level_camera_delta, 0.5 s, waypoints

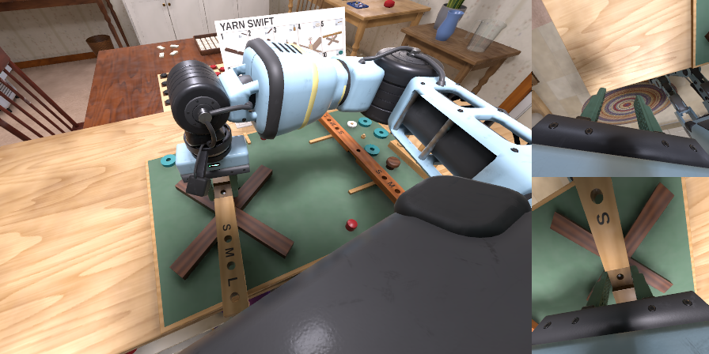R -86 362 251, 0 100 0, -98 0 -21, 36. L -452 244 -5, 0 100 0, 99 0 -16, 50. Base. Head -30 51. Camera 1269, 0 78 62, 100 0 0

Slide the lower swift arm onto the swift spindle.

R501504500500501500464 L500500500 B500500500
